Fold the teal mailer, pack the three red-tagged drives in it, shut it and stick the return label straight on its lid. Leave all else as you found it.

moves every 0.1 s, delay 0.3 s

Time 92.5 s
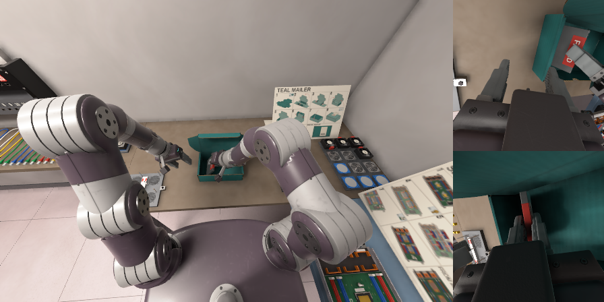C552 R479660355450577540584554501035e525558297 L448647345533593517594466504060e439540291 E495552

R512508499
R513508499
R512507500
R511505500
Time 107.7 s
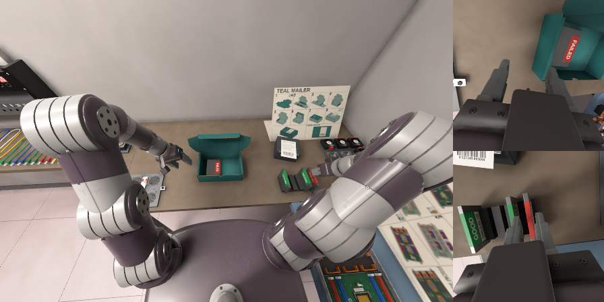C552 R599648332497591541600501505023e565542281 L448648345533593517594466504060e439541292 E495552

R499510501
R499520502500499500500
R499522502
R499518500
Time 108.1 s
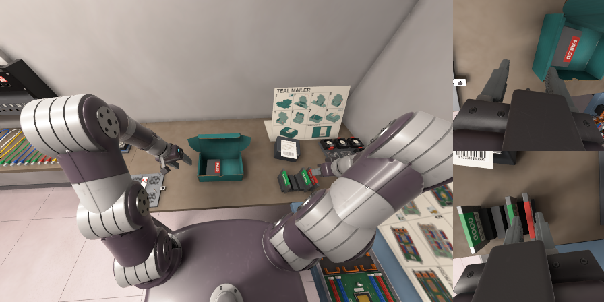C552 R599649333498591541600500505023e566543282 L448648345533593517594466504060e439541292 E495552

R499514499
R499511498
R500507498
R500502499
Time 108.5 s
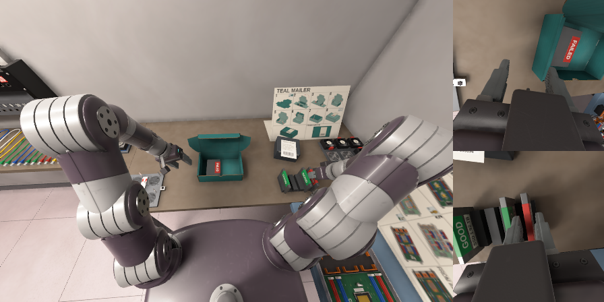C552 R599657333497591540600501506023e569547284 L448648345533593517594466504060e439541292 E495552

hold
R499498499500500500477
hold
hold
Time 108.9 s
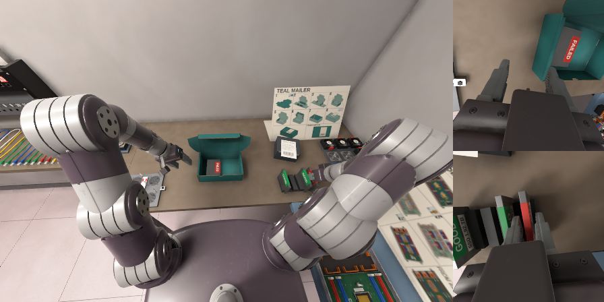C552 R599660333497591541600500506023e571549286 L448648345533593517594466504060e439541292 E495552

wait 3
R500497500
R500484500
R499469498
R499456491
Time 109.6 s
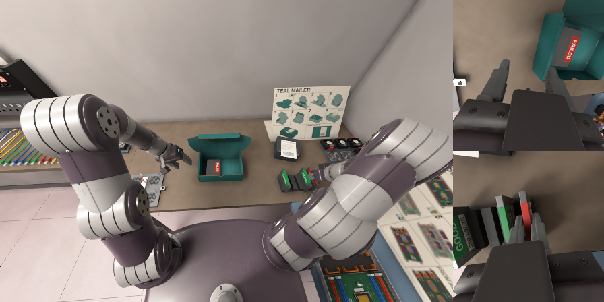C552 R599660333497591540600500506013e571549285 L448648345533593517594466504060e439541292 E495552

R496451486
R481458490500500500500
R463472498
R451486508
